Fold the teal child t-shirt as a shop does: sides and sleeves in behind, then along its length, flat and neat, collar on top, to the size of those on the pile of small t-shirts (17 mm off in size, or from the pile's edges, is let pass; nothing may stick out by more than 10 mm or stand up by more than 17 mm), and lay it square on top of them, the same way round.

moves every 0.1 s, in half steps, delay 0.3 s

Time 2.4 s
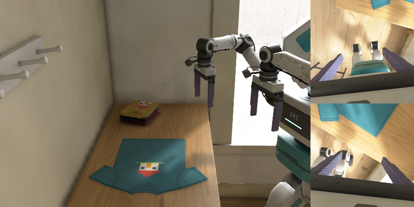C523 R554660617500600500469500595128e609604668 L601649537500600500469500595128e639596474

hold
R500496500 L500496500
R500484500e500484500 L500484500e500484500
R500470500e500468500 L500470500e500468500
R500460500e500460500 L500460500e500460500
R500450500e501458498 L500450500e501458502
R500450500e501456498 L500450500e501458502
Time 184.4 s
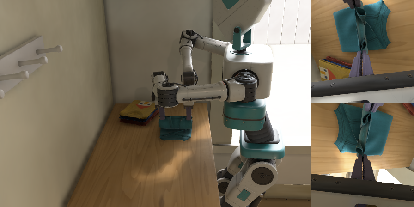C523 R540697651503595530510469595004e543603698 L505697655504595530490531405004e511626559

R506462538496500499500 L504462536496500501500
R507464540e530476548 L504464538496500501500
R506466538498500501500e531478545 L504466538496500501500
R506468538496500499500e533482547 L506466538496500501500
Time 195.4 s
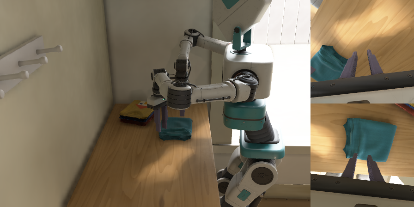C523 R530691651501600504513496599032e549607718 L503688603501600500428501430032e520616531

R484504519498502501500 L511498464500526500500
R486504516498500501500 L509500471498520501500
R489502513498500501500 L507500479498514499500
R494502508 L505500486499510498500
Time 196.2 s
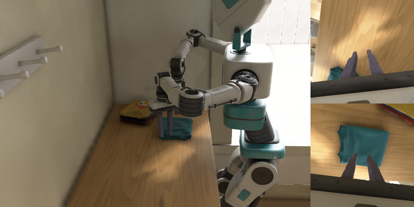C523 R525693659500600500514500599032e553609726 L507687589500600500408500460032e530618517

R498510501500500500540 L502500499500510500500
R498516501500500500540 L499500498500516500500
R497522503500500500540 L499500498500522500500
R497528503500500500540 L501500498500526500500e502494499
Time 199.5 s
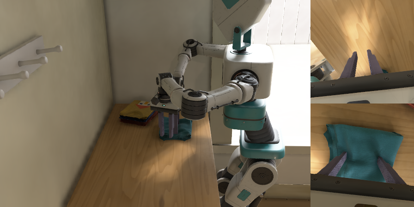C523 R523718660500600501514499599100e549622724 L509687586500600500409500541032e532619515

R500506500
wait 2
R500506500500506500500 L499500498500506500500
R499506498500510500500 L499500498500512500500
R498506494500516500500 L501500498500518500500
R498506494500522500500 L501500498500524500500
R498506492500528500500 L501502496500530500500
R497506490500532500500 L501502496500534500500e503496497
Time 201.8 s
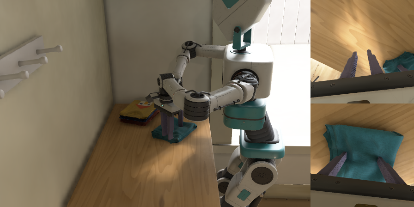C523 R521718655500600501561499579100e547624720 L510687584500600500442500581032e534619513

R495506489500524500500 L500502500500508500500
R492506488498530501500 L499502498500510500500
R492506486498534501500 L501500498500512500500
R490506486499536498500 L502500499500512500500
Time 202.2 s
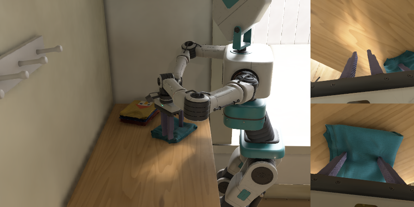C523 R520718654500600501567499574100e546624719 L510687584499600500444500583032e534619513

R490506484499536498500 L500500500500512500500
R490506484500536500500 L499500498500512500500
R490506484501536502500 L499500498499512498500
R490506484500536500500 L500500500499512498500
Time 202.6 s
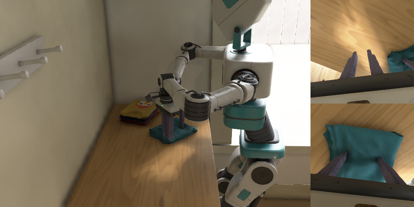C523 R519718651501600500583499556100e545625716 L510687584499600500451500587032e534619512

R488506485498536501500 L500500500500512500500
R487506483498536501500 L501502498500512500500
R487506483500536500500e492500479 L501502498500512500500
R488506485500536500500 L499500498500512500500e502494499
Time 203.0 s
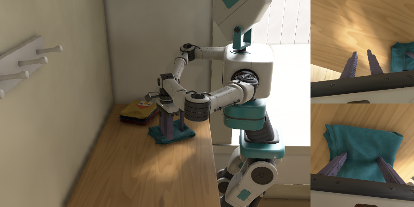C523 R516718648501600501595499532100e544626713 L510687583500600500460500592032e534619512

R486506485500536500500 L500500500500512500500
R485506483500536500500 L500500500500512500500
R485506483500536500500 L500502500500512500500
R485506483500536500500 L499500498500512500500
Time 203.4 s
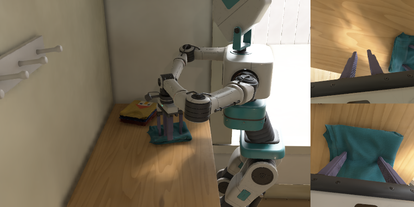C523 R514718644501600500600499506100e542626709 L510688583500600500469500595032e535619512

R486506485498536501500 L499500498500512500500
R486506485498534501500 L500500500500512500500
R484506486500534500500 L500500500500512500500
R486506485500536500500 L501500498500512500500
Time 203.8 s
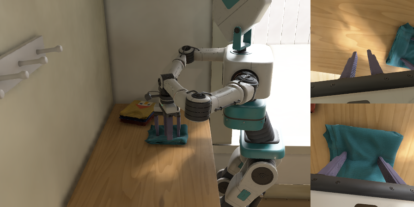C523 R511718641501600500598499479100e541627705 L511687583500600500478500597032e535619512

R486506485501536502500 L501502498500512500500
R484506486501536502500 L500502500500512500500
R484506486500536500500 L500500500500512500500
R484506486500536500500 L499500498500512500500
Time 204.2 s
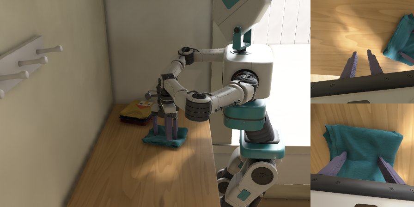C523 R508718637501600500589499454100e540628701 L511687583500600500487500599032e535619511

R484506486500536500500 L499500498500512500500
R484506486498536501500 L500500500500512500500
R484506486498536501500 L500500500500512500500
R484506488500536500500 L499500498500512500500
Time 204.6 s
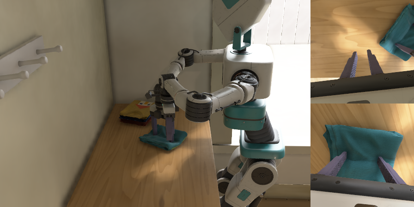C523 R504718634501600500573500432100e539629697 L511687582499600500496500600032e535619511

R484506488501534502500 L499502498500512500500
R486506487501534502500 L501502498500512500500
R485506490500536500500 L502500499500512500500
R485506490500536500500 L500500500500512500500
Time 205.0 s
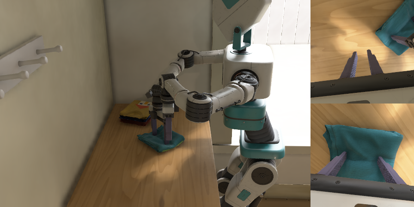C523 R501718632501600500552499415100e539629693 L511687582499600500506500600032e535620511

R485506490500536500500 L499502498500512500500
R487506489500536500500 L499500498500512500500
R487506491500536500500 L500500500499512498500
R487506491501536502500 L502500499499512498500
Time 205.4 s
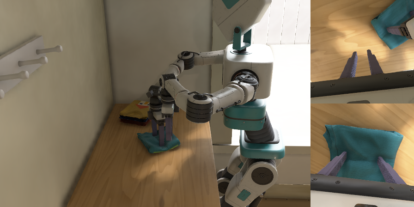C523 R498718629500600500529500404100e539630689 L511687582499600500515500599032e536620511

R487506491501536502500 L501502498500510500500
R488506493500536500500 L499502498500510500500
R490506492500536500500 L499500498500512500500
R490506494500534500500 L500500500500512500500
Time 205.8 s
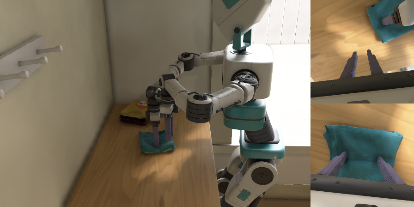C523 R495718627500600500502500400100e539631685 L512687582500600500525500597032e536620511

R491506496500532500500 L499500498500512500500
R491506498500528500500 L500500500500510500500
R493506498500522500500 L500500500500506500500
R498506499500516500500 L500500500500504500500
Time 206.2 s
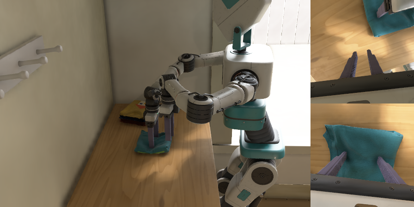C523 R492718626500600500476500403100e539632682 L512687581500600500533500594032e536620510

R498506499500510500500 L499500498500504500500
R498506501500506500500
L500502500
hold
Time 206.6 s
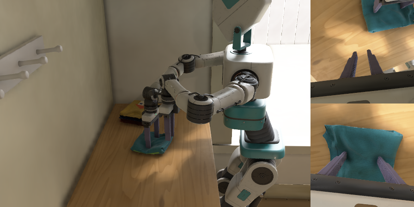C523 R491718625500600500460500408100e539632680 L512687581500600500538500592032e536620510

hold
R500500500 L500502506500500500524
R500494500 L501502512499498502500
R501486502 L503504520
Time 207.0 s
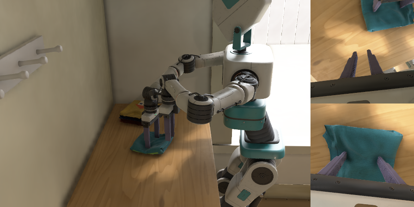C523 R491718625500600500458500409100e539632680 L512688581500600500539500592032e536620510

R501476502 L505506528499496502500e479490522
R499470502501498502500 L507508533499496504500
R497468503499496504500 L507508540499496504500
R495470512498494507500 L507508540499496504500
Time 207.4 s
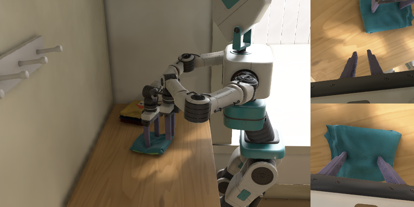C523 R491716625500600500458500409100e539631680 L513688585498600499538501592035e534620512

R490474523498492507500 L506508536499496504500
R489480528498492507500 L506508531499496502500
R489484528498492507500 L507506525499496502500
R491490521499494504500 L504504515
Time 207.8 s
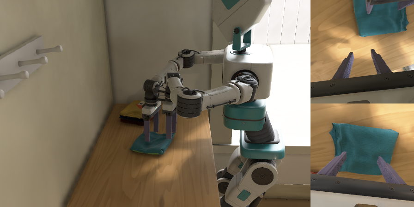C523 R490709627496600499462497408100e539626685 L514690593495600498535504594056e528619519

R493494514499496502500 L501502510
Re502488508
L501500502
R500500500
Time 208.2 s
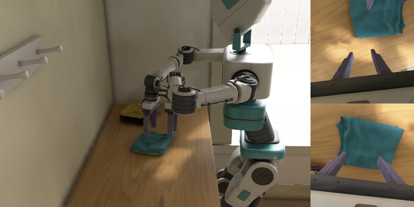C523 R488706632492600497467494406100e539624692 L515691598493600497533505594056e524619525

hold
R500500500500500500493
R499500504 L500500508499500502500
R498500507501500502500 L498502517
R495500514499502504493 L497502528
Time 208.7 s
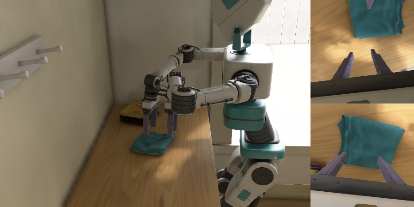C523 R487706633492600497467494406100e539622693 L515691598493600497533505594056e524619525

R494500516 L499504535499500502500
R493500521499500504493 L499508544
R492502523498500507500 L499510548499500504500
R492502525498500507493 L499512550499500504500
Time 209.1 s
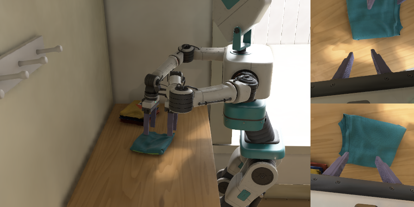C523 R487705635490599496467493406086e539622695 L515691602492600496533506594056e521618529

R494500522497500505500 L499514550499500504500
R493500521497500505493 L499516548499500504500
R493500521498500507500 L500518546499500504500
R495500520498500507493 L502520545499502504500e488502555
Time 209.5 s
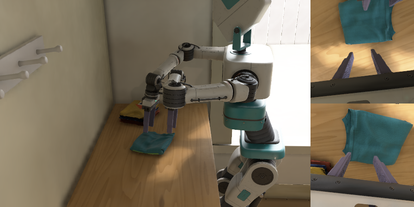C523 R485706640486599495467491406072e540621700 L515694612489599495532508594056e516619541

R497502519497502505500 L502520545499502504500
R496504518497502505493 L501520543499500504500
R497506519499500504500 L501522541499500502500
R498510517 L502524539499500502500
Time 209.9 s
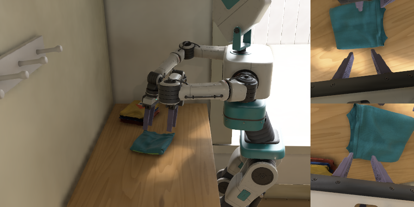C523 R484706644481598493468487406058e542620706 L515698623486599493533511594056e512620554

R500514515501500502500 L504528538
R500518515501500504500 L504530536499500502500
R500518515 L503532532
R499516511499500502500 L501528527501500502500
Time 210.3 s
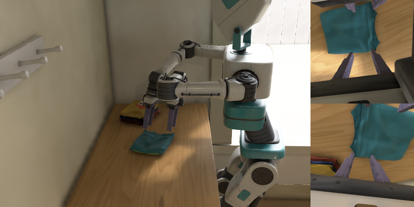C523 R483707648478597492467485407051e543621710 L515703632484598492532513594056e511622565

R500514508 L501524520501502502500
R501510504 L502518514501502502500
R499506504 L500510508
R499504502 L499504504
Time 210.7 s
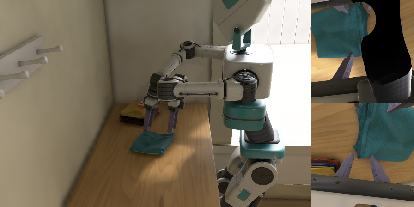C523 R483711651476597492468484407051e544622713 L516709639483598491532514594056e511626574

hold
hold
hold
R500502500 L500504500
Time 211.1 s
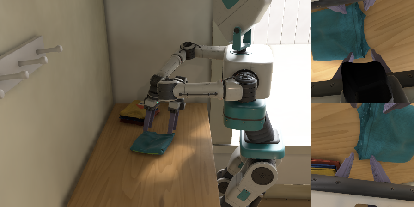C523 R483713652476597492468484407051e544623713 L516712641482598491532515593056e511628576

R500506500 L500508500
R500512500 L500512500
R500516500 L498516501
R502516499 L498516501
R501514498 L498514501
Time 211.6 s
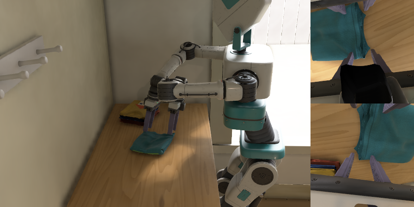C523 R483713652476597492468484407051e544624713 L516713641482598491532514593056e511629576

R499510498 L498510501
R500506500 L500506500
hold
L500502500
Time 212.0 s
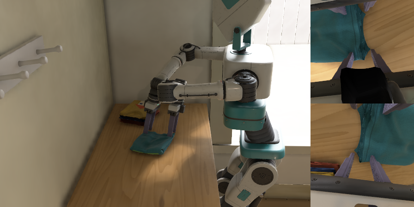C523 R483717652476597492468484407051e544626713 L515716641482598491532515593056e511630577

hold
hold
hold
R499502498 L500502500
R498504499
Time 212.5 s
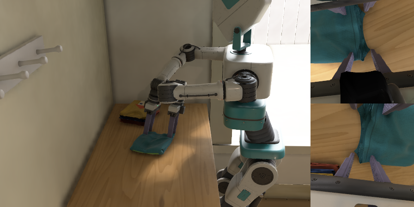C523 R483717652476597492468484407051e544626713 L515717641482598491532515593056e511631577

L500504500
R500502500501500502497
R500504500 L498502501
L498502501
R500506500 L500504500
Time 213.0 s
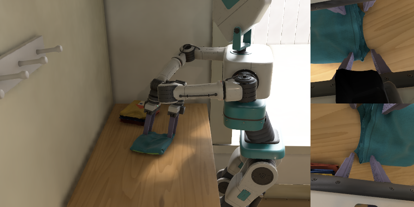C523 R483718652476597492468484407051e544626712 L515718641482598491532515593056e511631577

L500504500
R498506501 L499504498
L498504499
R498508501500500500503
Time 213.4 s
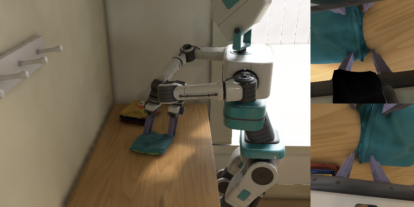C523 R483718652475596492468484407048e544626712 L515718641482598491532515593056e511631577

hold
L498506499
hold
R499508502500500500497
hold
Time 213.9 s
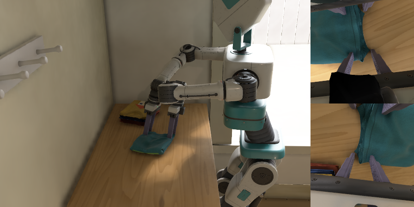C523 R483718652475597492468484407048e543627712 L515718641482598491533514593056e511632577

hold
R498506501498500501500
hold
hold
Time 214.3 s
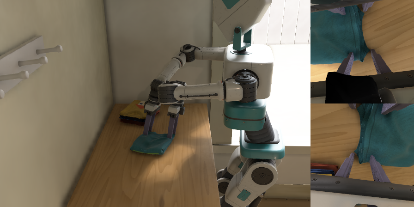C523 R483718652475597493468485407048e543627712 L515718641482598492533514593056e511632577

R498506501498500501493 L498506499498500501493
hold
R501506502496500501493 L498506499496498501500
R498508501494500502500 L498506499495498503504
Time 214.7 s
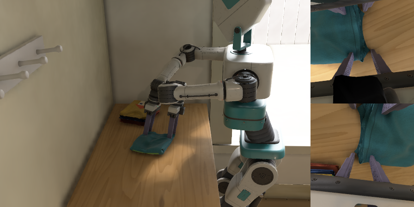C523 R483718652475597492468484407048e543627712 L515718641482598492533514593056e511632577

R501508502494500502493 L499504498493500504493
R501508502496500501500
R500508500498500501494 L498508501496500501500
L498508501496500501504
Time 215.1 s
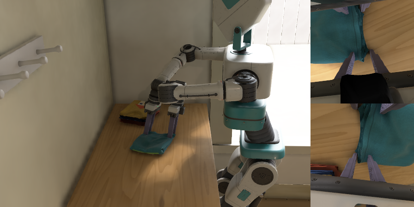C523 R483718652474596489468481407034e544627714 L515718641481598489532516593049e512632578

L498506499498500501493
hold
hold
L500506500498500501493
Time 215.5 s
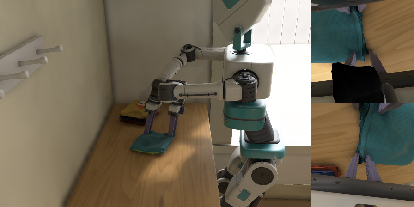C523 R483718651473595487468479408022e545627715 L515718642480597487532519593042e512631580

L500504500498500501493
hold
hold
L500504500500500500497
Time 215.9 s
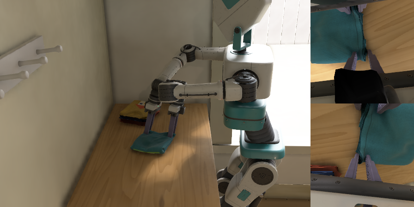C523 R483718651473595487468479408022e545627715 L515718641480597486532520593035e512631580

hold
hold
hold
hold
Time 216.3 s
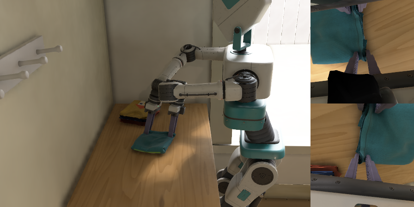C523 R483718651473595487468479408022e545627715 L515718641480597486532520593025e512631581

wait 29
L500506500
hold
hold
hold
hold
hold
hold
R501508502499500498493 L500506500500500500493
hold
hold
R501510502500502500494 L500506500502500499504
hold
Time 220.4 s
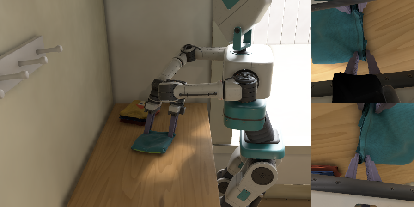C523 R483718652473596487468479408021e545628715 L515718641480597486532520593025e512631581

R501510502502500499496 L501506502499500498493
R501508502 L501506502499500498500
R501508502501500498497 L500506500
R501510502 L501508502502500499495
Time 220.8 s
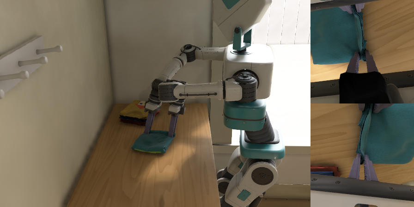C523 R483718651473595487468478408008e545628716 L515719641479597486532520593020e512631581

L501506502
L502508501501500498496
R500508500500500500497
R500508500500500500504 L502506501
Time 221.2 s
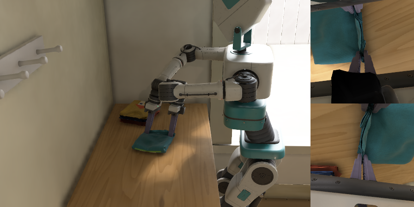C523 R483718652473595487468478408006e545628715 L515718641479597485531521593011e512631581

hold
L501508502502502499497
hold
hold
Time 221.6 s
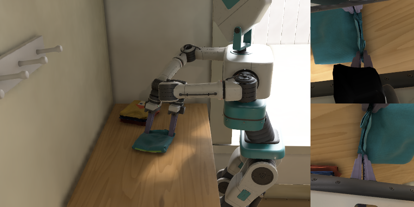C523 R483718652473595487468478408005e545628715 L515718641480597486531520593009e512631581

hold
R501510502
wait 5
R500504500501500498500 L502504499501500498500
R500500500503500497500 L502498499
R499492498505500497500 L502490499503500497497
